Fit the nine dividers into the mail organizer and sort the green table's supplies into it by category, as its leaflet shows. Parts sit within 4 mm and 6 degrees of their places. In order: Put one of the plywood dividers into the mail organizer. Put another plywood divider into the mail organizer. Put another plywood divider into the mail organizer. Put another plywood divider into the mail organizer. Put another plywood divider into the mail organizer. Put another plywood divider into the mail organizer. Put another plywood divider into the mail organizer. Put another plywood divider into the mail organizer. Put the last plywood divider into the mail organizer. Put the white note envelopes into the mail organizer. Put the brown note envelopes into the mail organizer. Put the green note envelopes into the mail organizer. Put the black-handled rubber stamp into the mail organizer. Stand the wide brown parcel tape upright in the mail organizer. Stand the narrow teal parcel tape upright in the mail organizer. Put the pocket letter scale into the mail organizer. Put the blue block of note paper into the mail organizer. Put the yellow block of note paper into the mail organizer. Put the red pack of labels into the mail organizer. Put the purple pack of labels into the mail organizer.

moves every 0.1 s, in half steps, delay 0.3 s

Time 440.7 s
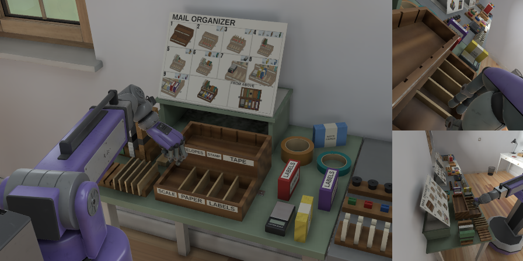C532 R462726571502600501591499459012t515534622i524561623m506561622r491532578l482532570e431672554

R400514539
R404522537
R410528535
R428534528
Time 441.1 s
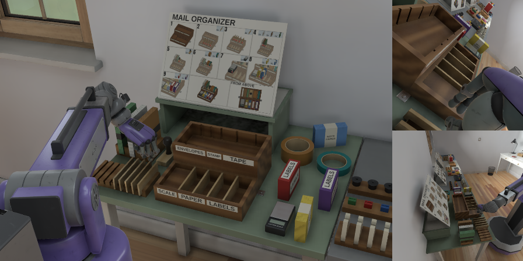C532 R441727579501600500591499459012t515534622i524561623m506561623r491532578l482532570e414674562

R449536519
R471532510
R490524503
R498512498
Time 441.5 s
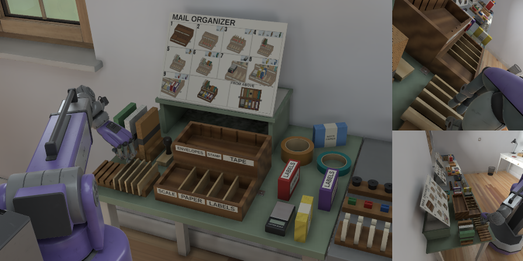C532 R425734586501600500591499459012t515534622i524561623m506561623r491532578l482532570e401680569

R500504498
hold
hold
R500508500500502500500
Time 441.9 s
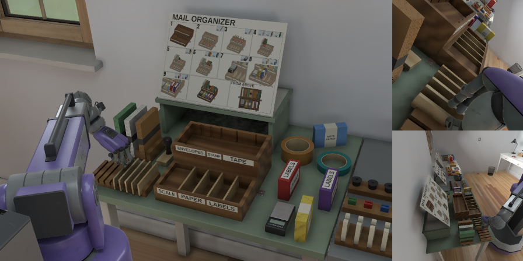C532 R423738586500600500591500459012t515534622i524561623m506561623r491532578l482532570e400683569

R500518500
R500522500
R500518498t500502500i500498500m501499501
R502512498t500505500i500495499m501496500
R504506498i500495499m500495500
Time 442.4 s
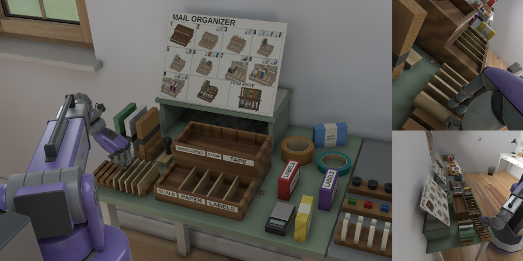C532 R423741586500600500591500458012t515534622i524561623m506561623r491532578l482532570e400686570

Rt500505500i500495499m500495500
Rt500500499m500498500
Rt500505498m500499499l501500500
Rt501510496i499497499m499497498r500499496l501499497
